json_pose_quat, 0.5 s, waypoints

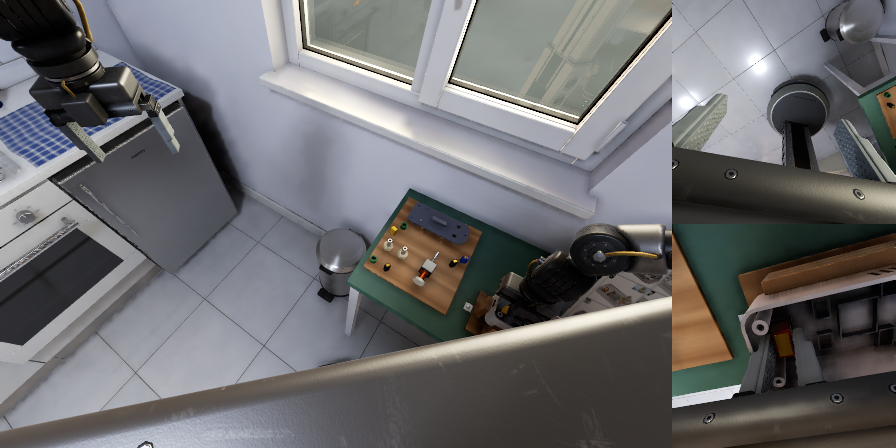R 246 -469 98, 0 0 -100, -70 -71 0, 20. L 531 252 481, 0 0 -100, 0 -100 0, 110. Base. Camera 119 -13 799, 54 -10 -84, -18 -98 0
{"right": {"position": [0.246, -0.469, 0.098], "rotation": [0.001, -0.926, 0.378, -0.001], "gripper": 0.020}, "left": {"position": [0.531, 0.252, 0.481], "rotation": [0.000, 1.000, 0.000, 0.000], "gripper": 0.110}, "base": [0.000, 0.000, 0.000]}

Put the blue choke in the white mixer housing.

{"right": {"position": [0.251, -0.469, 0.148], "rotation": [0.001, -0.919, 0.394, -0.001]}, "left": {"position": [0.531, 0.253, 0.481]}}
